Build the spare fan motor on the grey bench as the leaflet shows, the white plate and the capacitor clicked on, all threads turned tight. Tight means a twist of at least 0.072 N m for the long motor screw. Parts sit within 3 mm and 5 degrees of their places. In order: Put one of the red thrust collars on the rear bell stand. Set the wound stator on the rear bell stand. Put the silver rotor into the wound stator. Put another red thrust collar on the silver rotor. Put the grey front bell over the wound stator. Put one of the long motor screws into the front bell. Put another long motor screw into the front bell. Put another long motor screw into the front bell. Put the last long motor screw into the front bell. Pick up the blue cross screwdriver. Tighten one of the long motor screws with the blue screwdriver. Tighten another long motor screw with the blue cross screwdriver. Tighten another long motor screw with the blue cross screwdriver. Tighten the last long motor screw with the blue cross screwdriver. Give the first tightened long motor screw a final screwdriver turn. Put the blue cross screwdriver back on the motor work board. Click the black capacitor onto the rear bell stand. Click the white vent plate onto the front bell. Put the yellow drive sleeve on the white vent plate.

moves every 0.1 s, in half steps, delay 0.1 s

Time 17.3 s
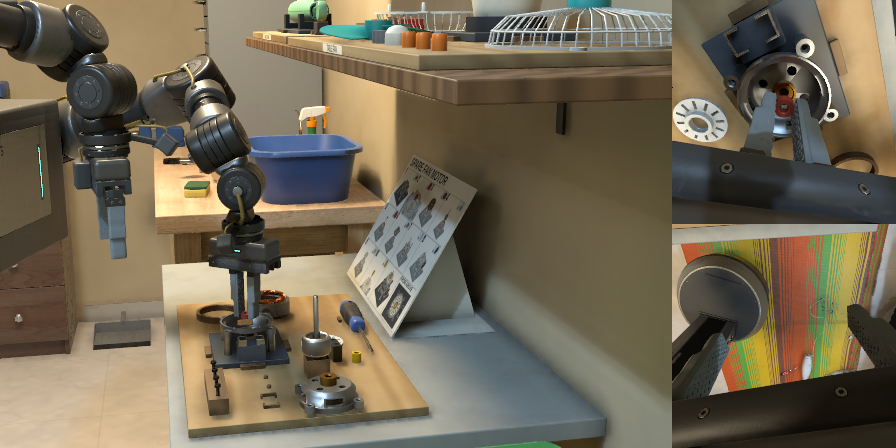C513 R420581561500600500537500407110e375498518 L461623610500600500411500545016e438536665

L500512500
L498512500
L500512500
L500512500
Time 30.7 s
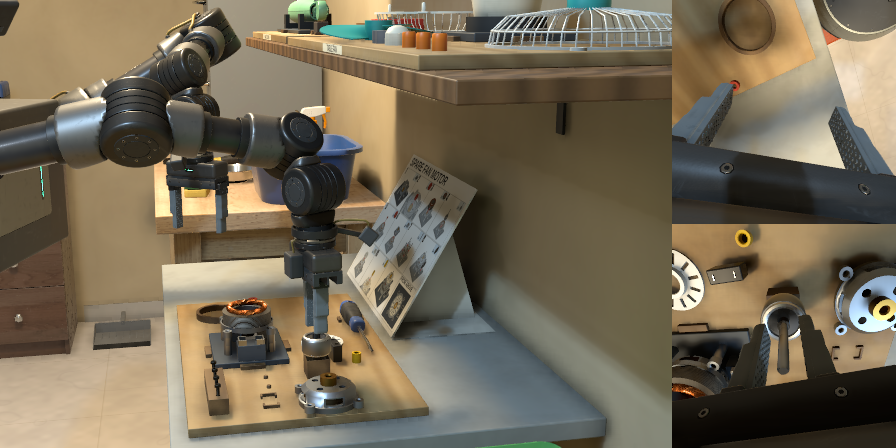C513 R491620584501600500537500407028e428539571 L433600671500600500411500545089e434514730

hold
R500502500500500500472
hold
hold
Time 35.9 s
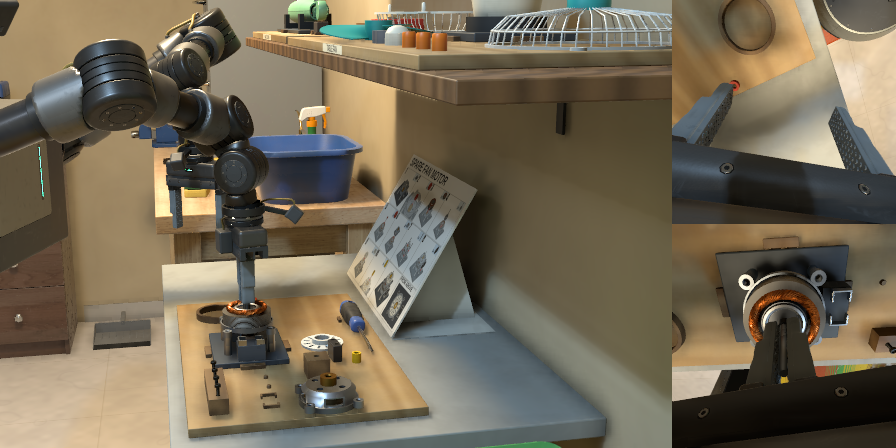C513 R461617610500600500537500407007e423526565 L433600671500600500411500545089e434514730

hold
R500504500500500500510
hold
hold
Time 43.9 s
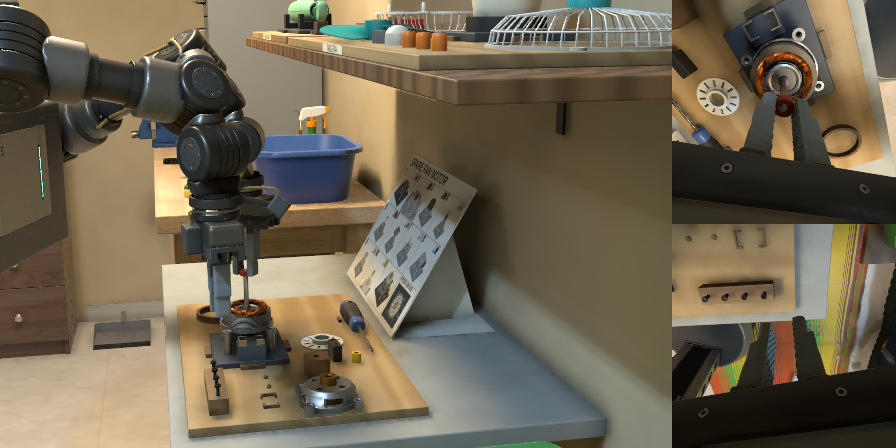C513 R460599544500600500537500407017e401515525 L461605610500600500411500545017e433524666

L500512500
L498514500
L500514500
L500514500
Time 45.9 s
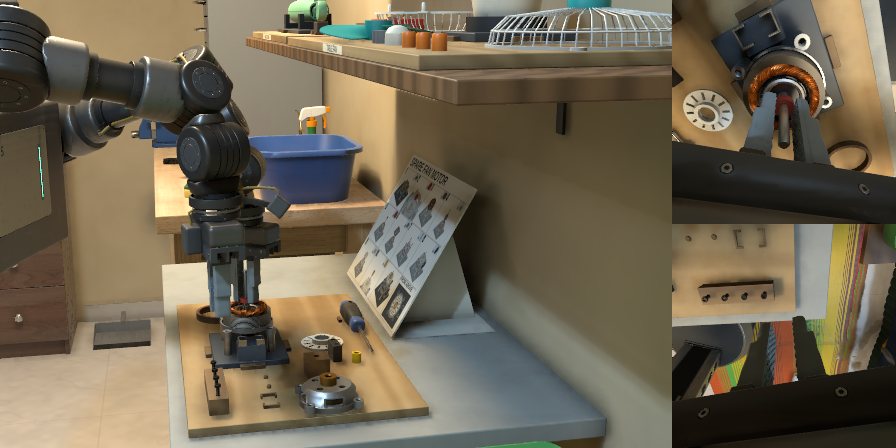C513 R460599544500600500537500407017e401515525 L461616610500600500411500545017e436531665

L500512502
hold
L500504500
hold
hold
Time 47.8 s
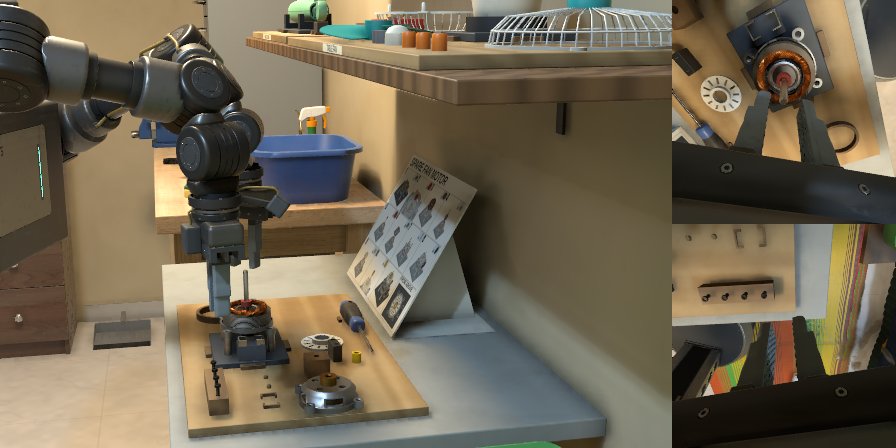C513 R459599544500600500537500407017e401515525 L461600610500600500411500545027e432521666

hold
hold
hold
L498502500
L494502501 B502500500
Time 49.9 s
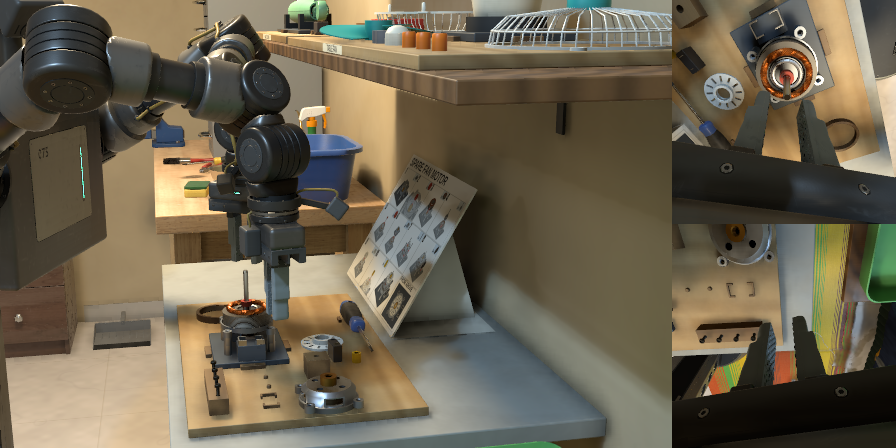C513 R480599540500600500537500407017e421515522 L462599610500600500411500545027e453518671

L482500503 B507500500
L490502502 B505500500
L494502501
hold
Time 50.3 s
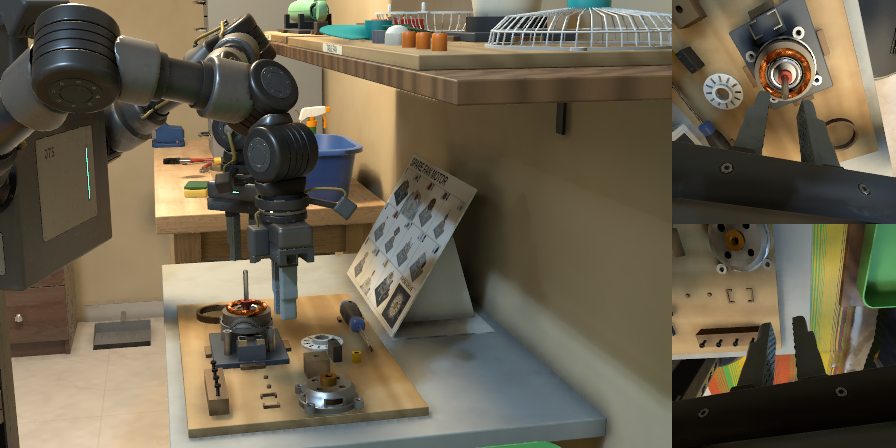C513 R482599540500600500537500407017e424515522 L461599610500600500411500545027e456517671

hold
hold
R502498500 L502498500
R502484500e498476502 L502484500e496476501
R502470500e498460502 L502470500e498460500
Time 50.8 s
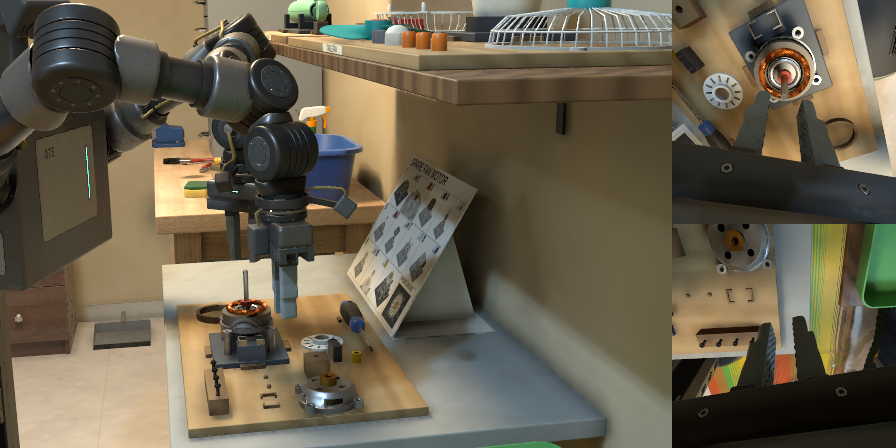C513 R482599540500600500537500407017e424515522 L461598610500600500411500545027e456517671

R500464502e498454502 L502462502e498452502
R500474502e498464500 L500474502e498464500
hold
hold
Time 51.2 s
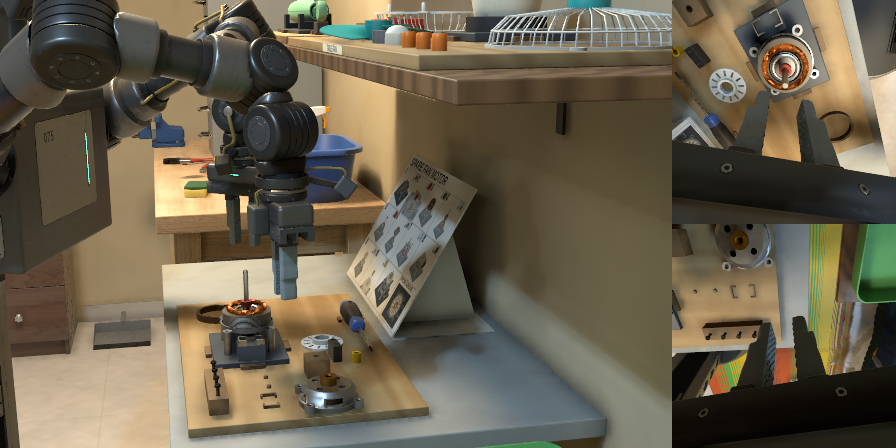C513 R482592540500600500537500407017e424508522 L462592610500600500411500545027e456511671

hold
hold
hold
B499500501
B494500503
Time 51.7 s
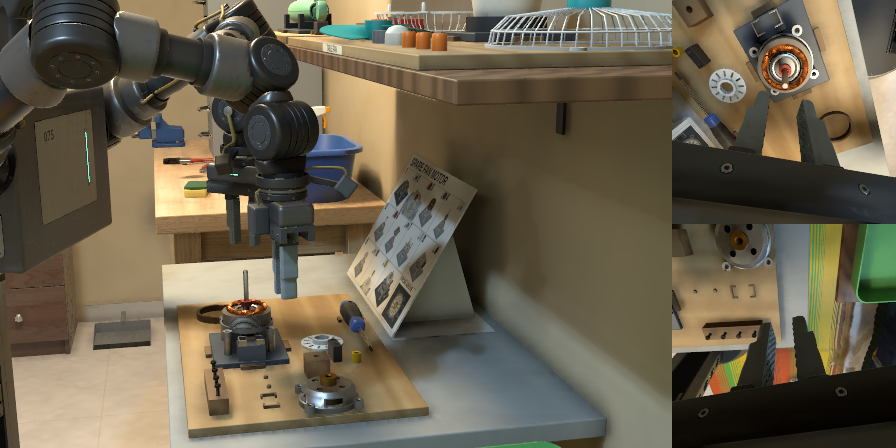C513 R482592540500600500537500407017e424508522 L461592610500600500411500545027e456510671

B489500506
B490500505
hold
hold
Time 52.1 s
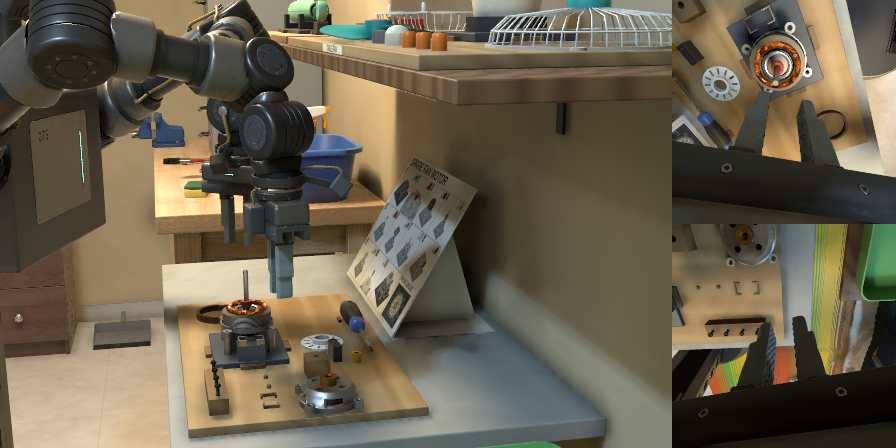C513 R480592542500600500538500407017e422508523 L458592612500600500410500544027e453510672

hold
hold
L498500500
hold
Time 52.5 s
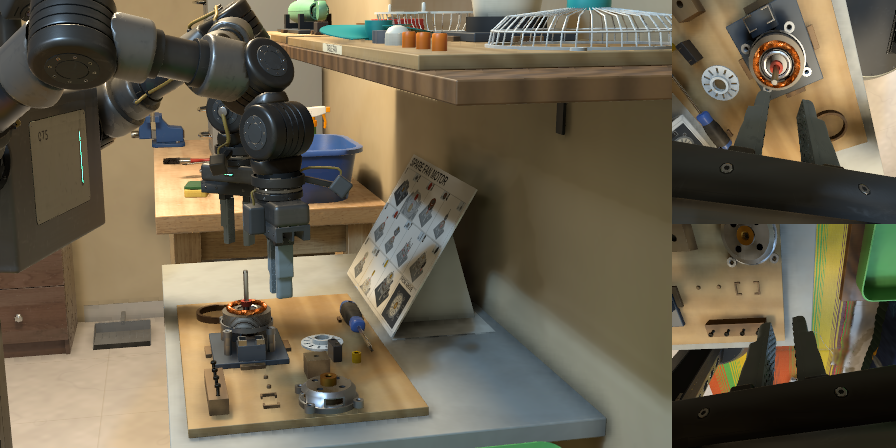C513 R480593542500600500538500407017e422508523 L459592612500600500410500544027e452510673

hold
hold
R502506500500500500526 L502502500
R505514505 L500496500
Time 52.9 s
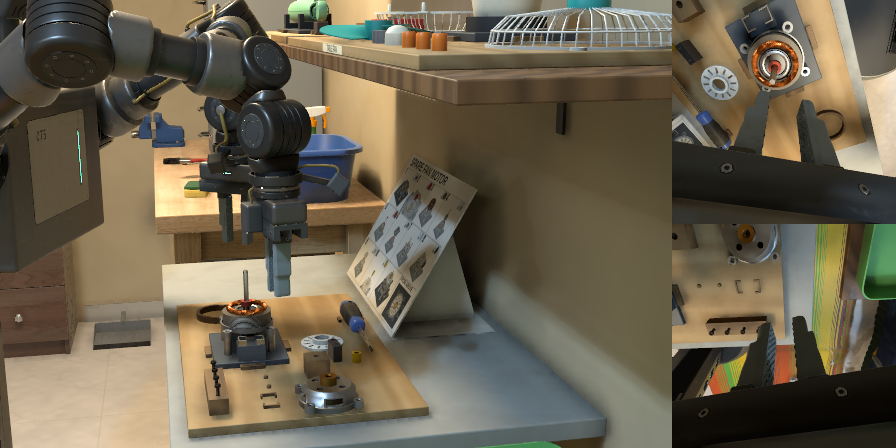C513 R480592542500600500538500407017e422508523 L458592612500600500410500544027e452510672

R511526514 L498486500e486474500
R525548528 L498474500e476460502
R537568536e547550524 L500462502e472454503
R544584543e554564529 L500456502e468452504
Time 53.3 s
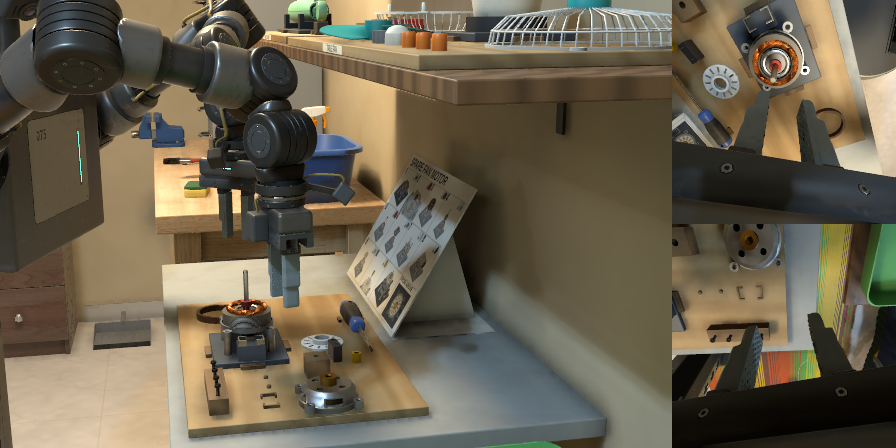C513 R482597545500600500538500407043e425511525 L458589612500600500410500544027e450507672

R547588544 L502452500e464448502
R545586545500500500500 L500454500e466454502
R540580542 L498456500
R532564533e534556532 L498466502
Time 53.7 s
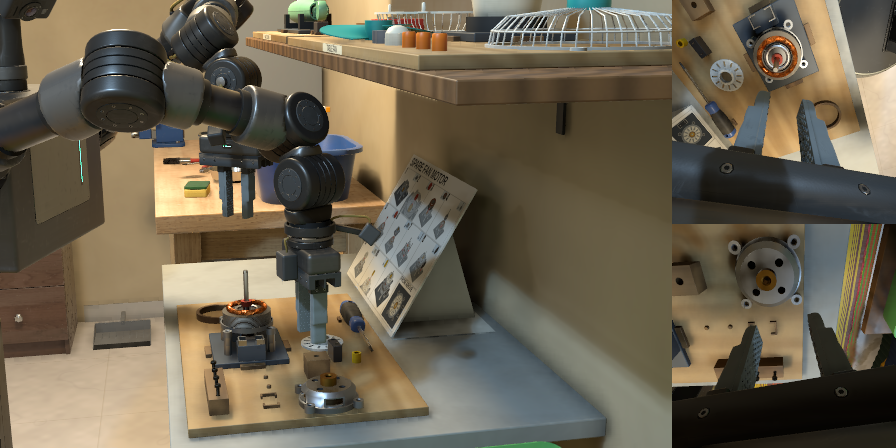C513 R491613553500600500538500407043e436524532 L459580612500600500410500544027e445498673

R522544522 L500478500
R512522510
L500498498
hold
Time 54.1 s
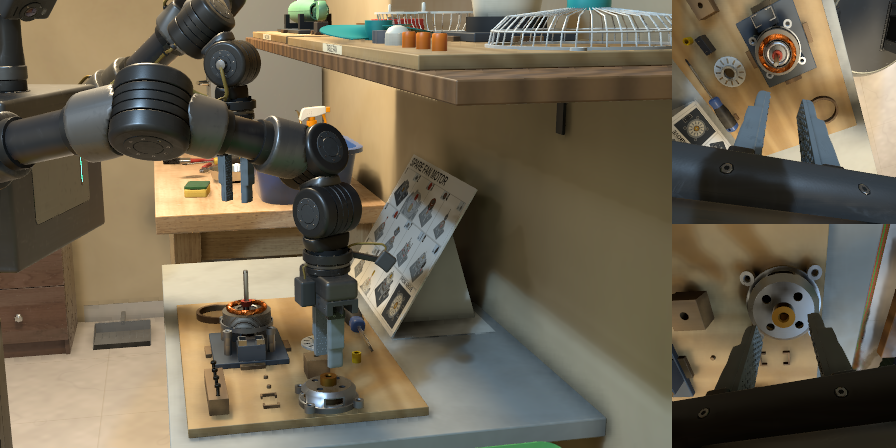C513 R496622558500600500538500407043e441533538 L459575612500600500410500544027e442496673

hold
hold
hold
R500510500
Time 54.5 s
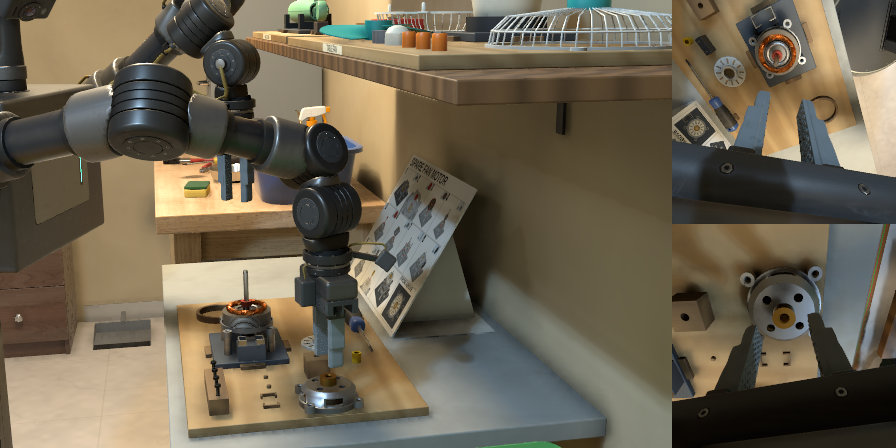C513 R496622558500600500538500407043e441533538 L459574612500600500410500544027e442496673

R498518500
R498532500
R498540500
R498538500
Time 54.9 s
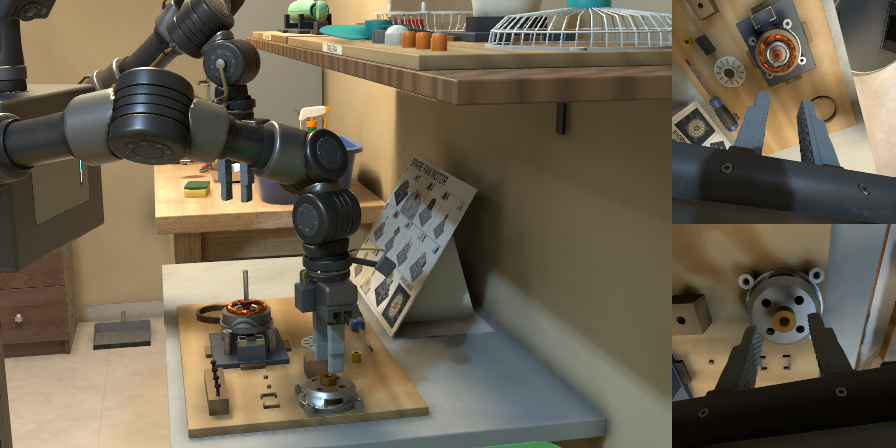C513 R496625558500600500538500407043e441534537 L458574612500600500410500544027e442496673

R500528500
R500514500
hold
hold
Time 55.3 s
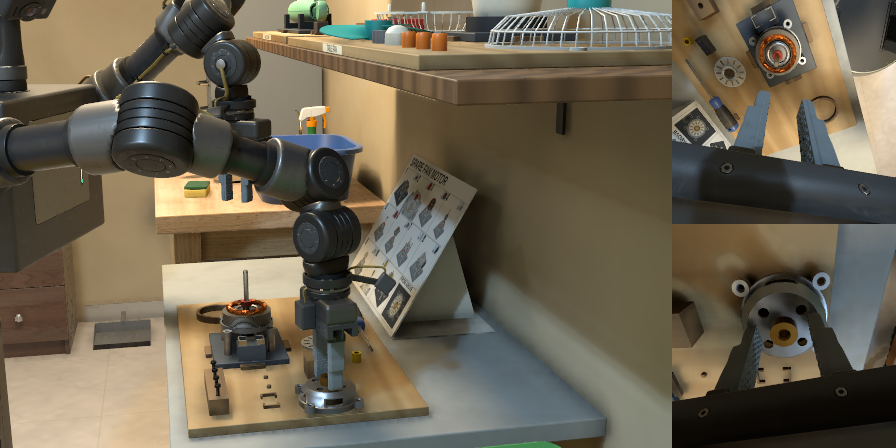C513 R496631558500600500538500407043e442538537 L459574612500600500410500544027e442496673

R500502500502500500466
hold
hold
hold
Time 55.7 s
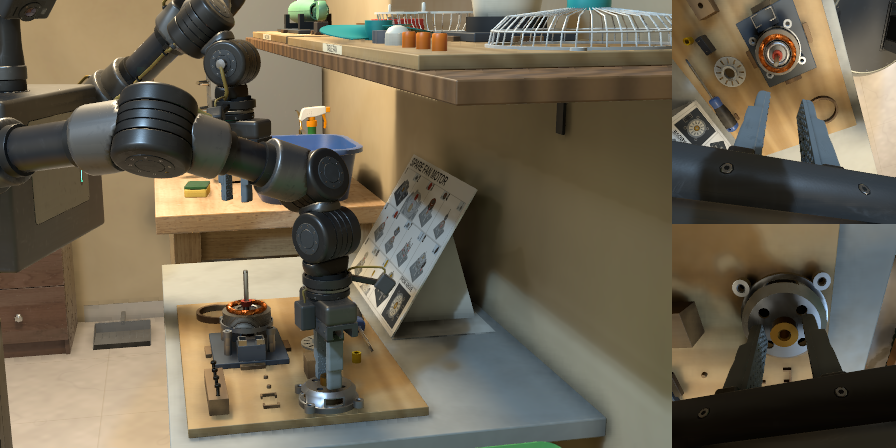C513 R496631558500600500538500407026e442538537 L459574612500600500410500544027e442496673

hold
hold
R500482500 L495502515
R496460503 L492502534
R486430513 L485502566
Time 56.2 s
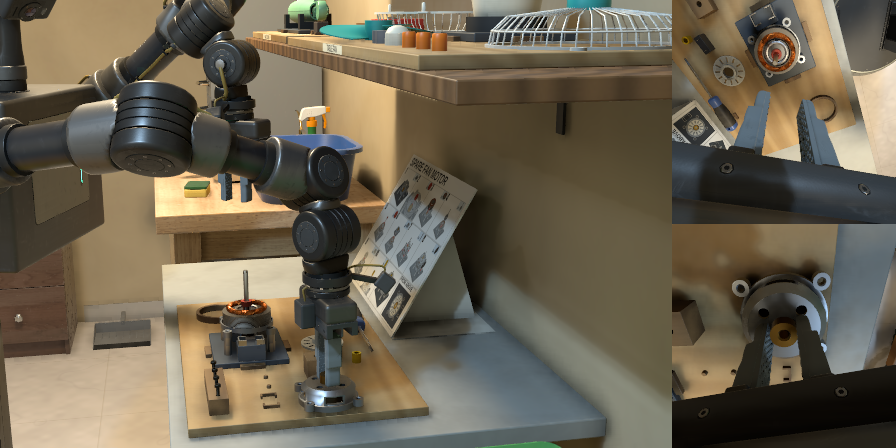C513 R496629558500600501538501407023e442538537 L458575613500600500410500544027e442495674

R472412527 L478500591
R453408543498502500500 L473500609
R437414558 L471500613
R428420564500502502500e469428495 L472502615
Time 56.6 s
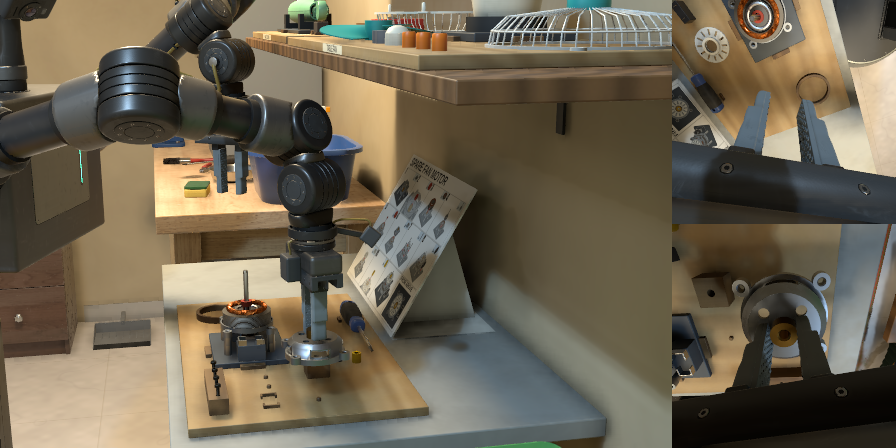C513 R489612564501600500537500407023e438527535 L454574631500600499410501544027e446494690

R428422564e467418506 L472502615
R429426568500502502500e468422514 L472502615
R432432575e475434521 L470502615
R441448590500502502500e488450537 L471502613
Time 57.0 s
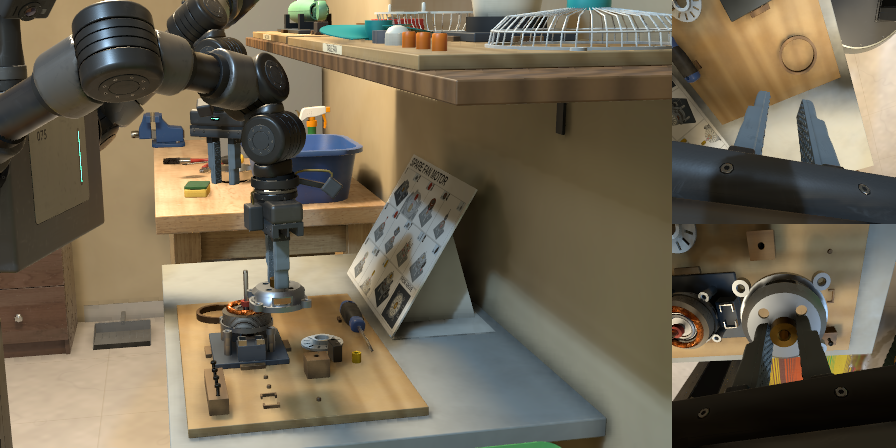C513 R475597576501600500536500407023e432513535 L448574653500600499410501544027e446493713

R452464604e494448560 L474502604
R457478613500502502500e502456577 L482502580
R462486615500502500500e508468578 L487502553
R467498599e512486567 L494502525
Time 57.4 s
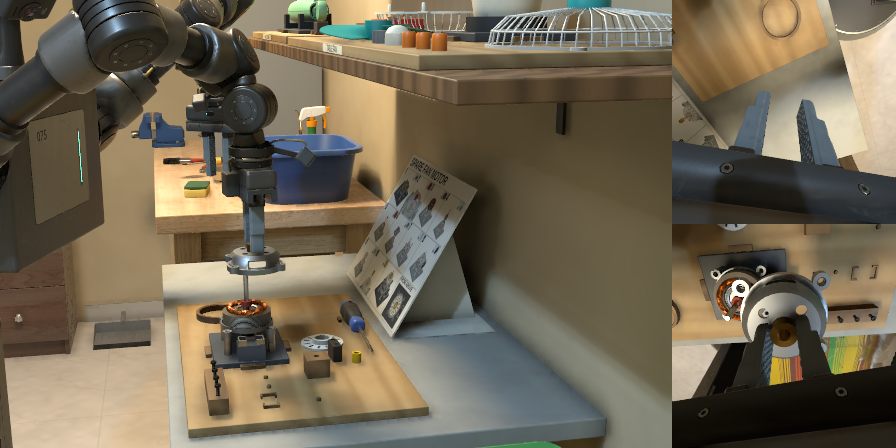C513 R466590597500600500535500406023e431504545 L444574671500600499410501544027e441495733

R476512580502502500500e514498556 L497502507
R486526545
R493530519
R499522504
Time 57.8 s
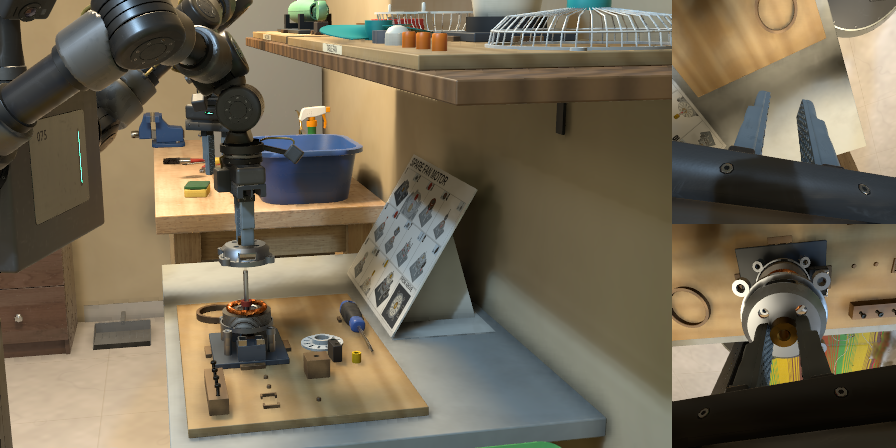C513 R461592610500600500534500406023e435504556 L443574673500600500410500544027e440495736

hold
hold
hold
R498504500
R498508498
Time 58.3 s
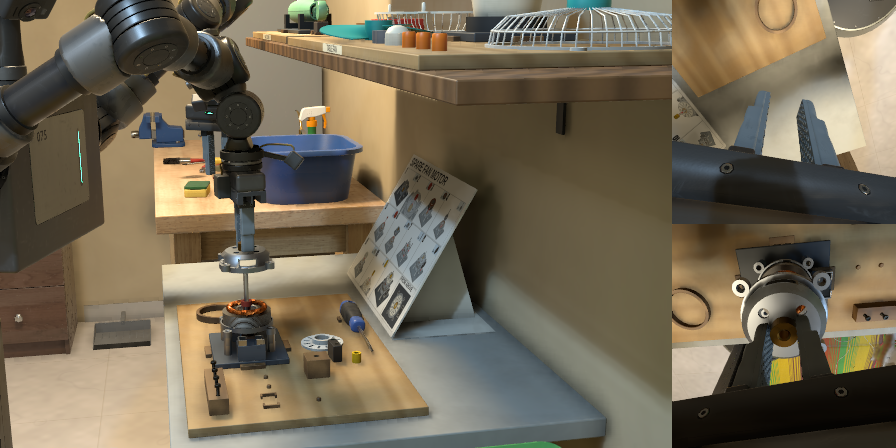C513 R461594611500600501534500406023e436506557 L443574673500600500410500544027e440495736

R497512496
R498514498
R500514500
R500512500
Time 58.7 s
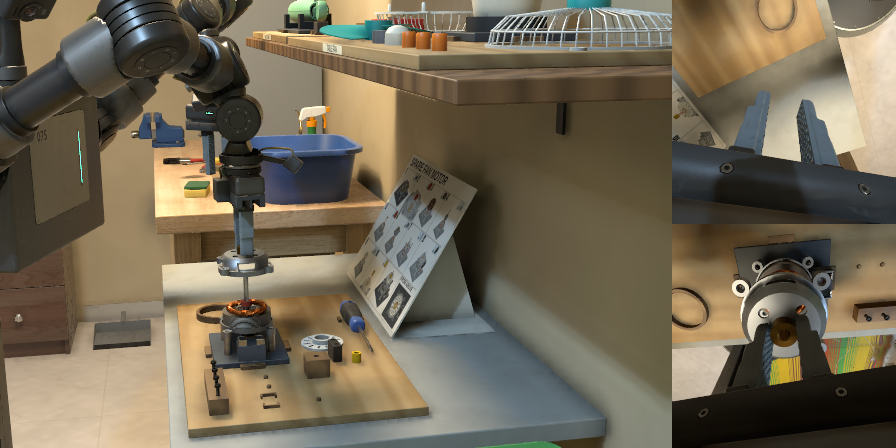C513 R461596610500600501534501406023e436507556 L443574673500600500410500544027e440495736

R500512500
R500514500
R500514500
R500514498
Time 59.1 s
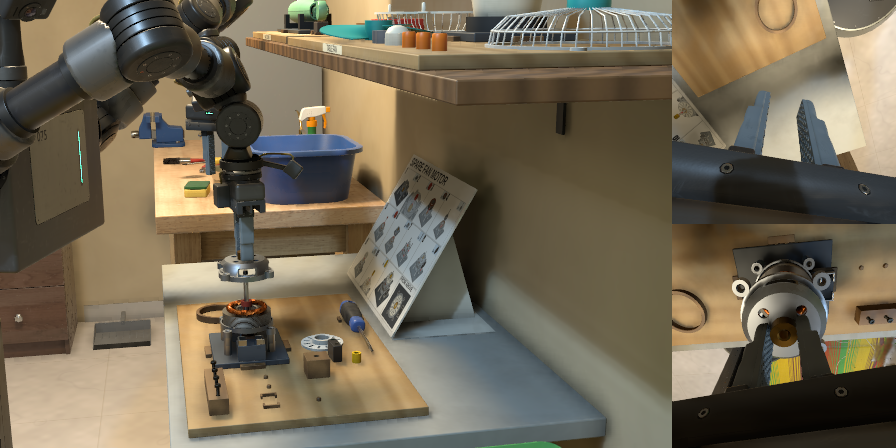C513 R461598610500600501534500406023e437509556 L443574673500600500410500544027e440495736

R500512500
R500512500
R498512500
R498514500
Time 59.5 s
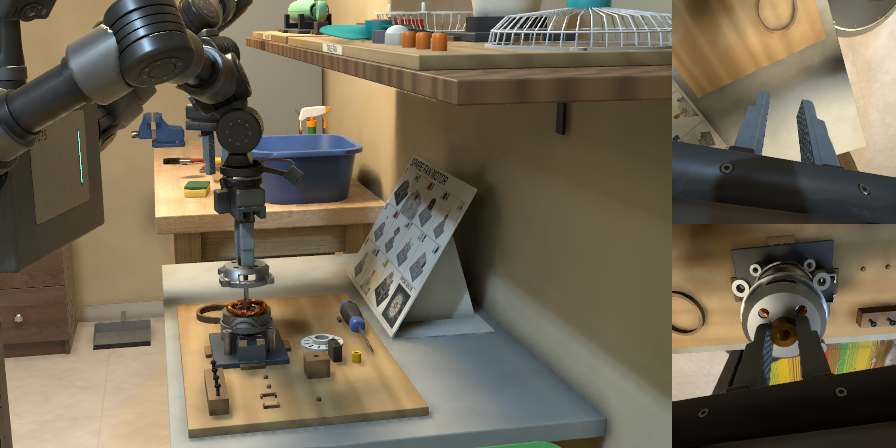C513 R461600610500600501534500406023e438510556 L443574673500600500410500544027e440495736

R500514500
R500514500
R500514500
R498512500
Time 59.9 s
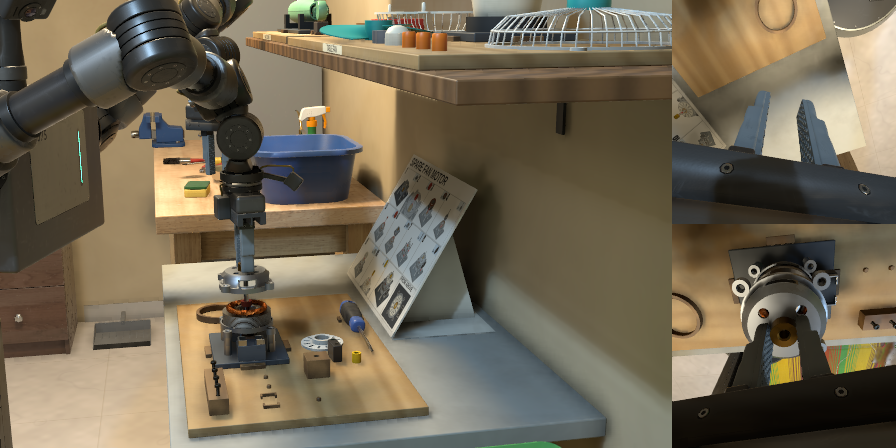C513 R461603610500600501534500406023e439512556 L443574673500600500410500544027e440495736

R498512500
R500512500
R500514500
R500514500
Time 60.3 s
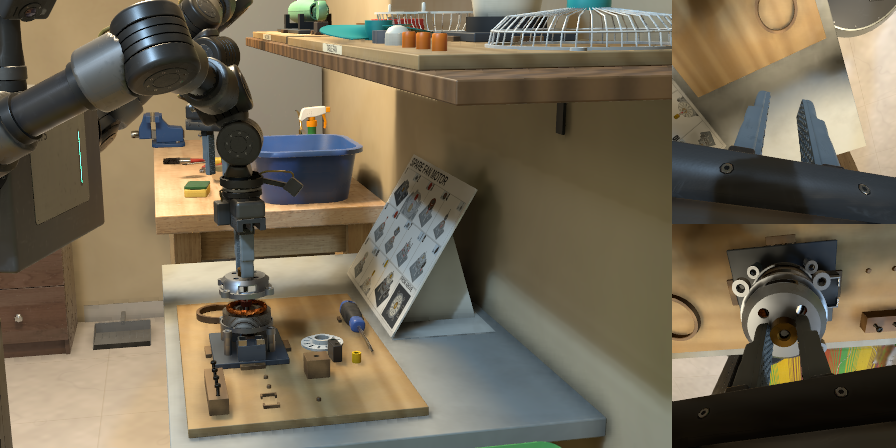C513 R461605610500600501534500406023e440513557 L443574673500600500410500544027e440495736

R500514500
R500514500
R498512500
R498512500
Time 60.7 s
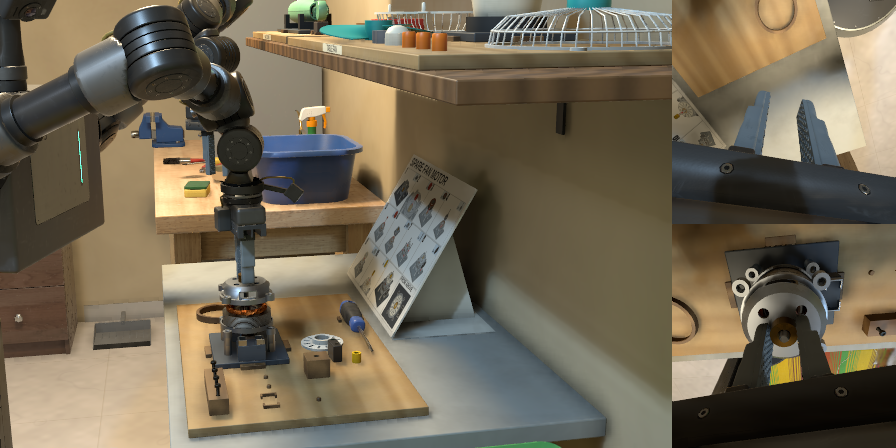C513 R461608610500600501534500406023e441515557 L443574673500600500410500544027e440495736

R500512500
R500514500
R500514500
R500514500
